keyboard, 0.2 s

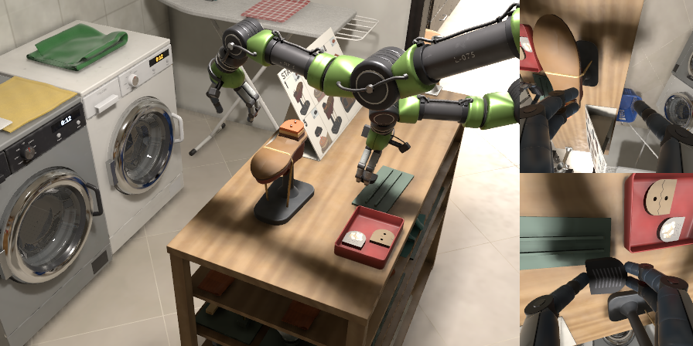R 286 920 1315, -20 98 -10, -44 -18 -88, 47, tips 0 -32 145, 12 33 146, -12 33 146. L -66 726 1319, 16 97 17, -89 6 46, 78, tips 0 48 146, 12 -47 147, -12 -47 147. Base. Camera 1019, 0 57 82, 100 1 0

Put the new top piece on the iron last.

R> a10 r6 s1 k2 e12 j2 x14
